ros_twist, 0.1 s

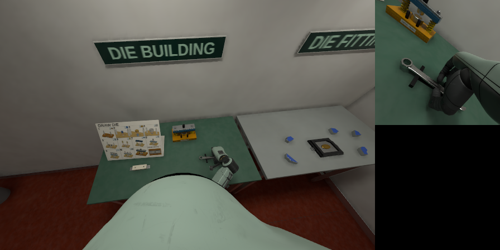R 478 -248 11, 12 1 -99, 99 2 12, 11, tips 23 34 129, 24 75 131, 8 53 79, -13 50 70. Base. Head -6 52. Camera 105 -8 918, 61 -6 -79, -10 -99 0

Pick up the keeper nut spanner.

twist: {linear: {x: 0.000, y: 0.000, z: 0.000}, angular: {x: 0.00, y: 0.00, z: 0.00}}
gripper: {position: 0.015}
thumb: {thumb_x: 0.000, thumb_y: 0.018, thumb_z: 0.002}
index: {index_x: 0.000, index_y: 0.000, index_z: 0.000}
middle: {middle_x: 0.000, middle_y: -0.003, middle_z: 0.011}
ring: {ring_x: 0.000, ring_y: -0.014, ring_z: 0.030}
cmd_vel: {linear: {x: 0.000, y: 0.000}, angular: {z: 0.00}}
head: {pan: 0.00, tilt: 0.00}
